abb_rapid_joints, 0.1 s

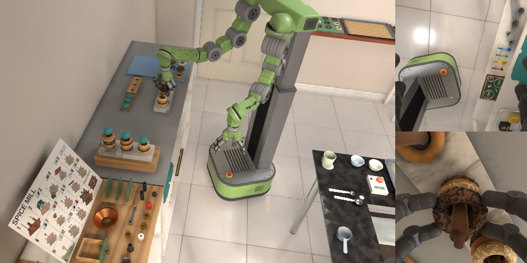R joints -13 19 37 51 130 135 13, 584 -79 67, 0 0 -100, -64 77 0, 42, tips 18 -31 131, 18 27 131, -18 28 131, -18 -29 131. L joints 44 -24 68 66 125 142 -112, 350 458 62, 0 0 -100, 97 -23 0, 126, tips 18 74 147, 18 -74 147, -18 -74 147, -18 74 147. Torso joints 769. Base. Camera 878 1526 1311, -22 -68 -70, -97 25 7
T_ROB_R: MoveAbsJ [-13.2,18.5,36.7,51.0,129.9,134.5,13.1], vmax, fine, tool0;
T_ROB_R: g_MoveTo 42.0;
T_ROB_R: Set_thumb [17.9,-30.7,130.9];
T_ROB_R: Set_index [18.4,27.3,130.6];
T_ROB_R: Set_middle [-18.4,28.2,130.5];
T_ROB_R: Set_ring [-18.4,-29.1,130.6];
T_ROB_L: MoveAbsJ [44.1,-24.1,68.2,65.7,124.8,141.7,-112.5], vmax, fine, tool0;
T_ROB_L: g_MoveTo 126.1;
T_ROB_L: Set_thumb [18.4,74.0,146.6];
T_ROB_L: Set_index [18.4,-74.1,146.5];
T_ROB_L: Set_middle [-18.4,-74.1,146.5];
T_ROB_L: Set_ring [-18.4,74.1,146.5];
Set_torso [768.5];
Set_base [0.0,0.0,0.0];

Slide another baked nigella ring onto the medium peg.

T_ROB_R: MoveAbsJ [-13.2,18.7,36.6,50.9,129.9,134.5,13.2], vmax, fine, tool0;
T_ROB_R: g_MoveTo 45.1;
T_ROB_R: Set_thumb [17.9,-32.7,130.9];
T_ROB_R: Set_index [18.4,29.3,130.6];
T_ROB_R: Set_middle [-18.4,30.2,130.5];
T_ROB_R: Set_ring [-18.4,-29.7,130.2];
Set_base [-0.2,0.1,0.0];
